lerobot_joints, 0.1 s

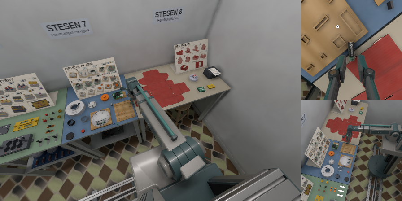R joints -8 84 49 39 4 -80 -44, 603 95 59, 6 7 -100, 79 -62 0, 22. Torso joints 630. Base. Camera 24 144 830, 55 -21 -81, -35 -94 0
{"j1.pos": -8.3, "j2.pos": 84.3, "j3.pos": 48.6, "j4.pos": 39.3, "j5.pos": 3.7, "j6.pos": -80.4, "j7.pos": -44.1, "grip.pos": 23, "t1.pos": 629.5, "forward.pos": 0.0, "left.pos": 0.0, "turn_left.pos": 0.0}

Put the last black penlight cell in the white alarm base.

{"j1.pos": -8.2, "j2.pos": 84.2, "j3.pos": 49.0, "j4.pos": 39.6, "j5.pos": 3.4, "j6.pos": -80.2, "j7.pos": -44.1, "grip.pos": 23, "t1.pos": 629.6, "forward.pos": 0.0, "left.pos": 0.3, "turn_left.pos": 0.0}
